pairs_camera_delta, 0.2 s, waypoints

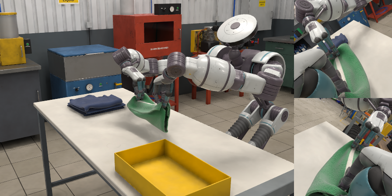R -39 -9 1751, 10 98 17, 52 9 -85, 5, tips 22 38 154, 29 64 155, 5 64 155. L 75 20 1566, -3 93 37, 53 33 -78, 1, tips 20 -39 154, 30 -61 155, 5 -61 155. Base. Camera 658, -1 -96 -29

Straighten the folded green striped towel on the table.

R: position x=+2 y=+24 z=+5 rotation rx=-1.2 ry=+0.1 rz=-0.4 grip=-5 thumb thumb_x=+3 thumb_y=+35 thumb_z=-13 index index_x=-1 index_y=-21 index_z=-9 middle middle_x=+1 middle_y=-10 middle_z=-5 | L: position x=-1 y=+6 z=+3 rotation rx=-1.5 ry=+0.2 rz=-0.6 grip=-1 thumb thumb_x=+4 thumb_y=-31 thumb_z=-11 index index_x=-2 index_y=+19 index_z=-8 middle middle_x=+1 middle_y=+10 middle_z=-5 | base forward=+0 left=+0 turn_left=+0.0
